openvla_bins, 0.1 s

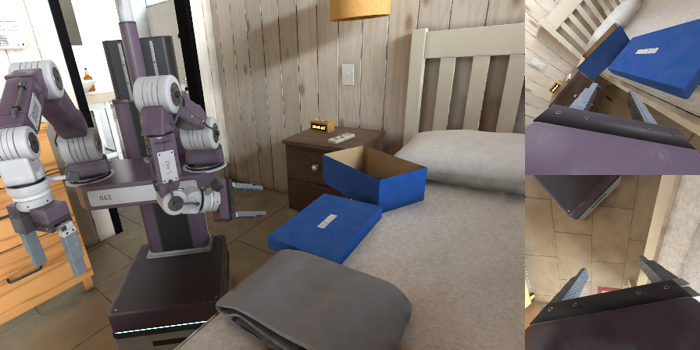R -432 188 677, 8 93 36, 93 6 -36, 110. L -10 77 947, 84 6 55, 13 95 -30, 65. Camera 1025, -8 -93 -37

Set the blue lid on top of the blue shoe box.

128 128 128 128 128 128 255 126 130 117 151 150 133 152
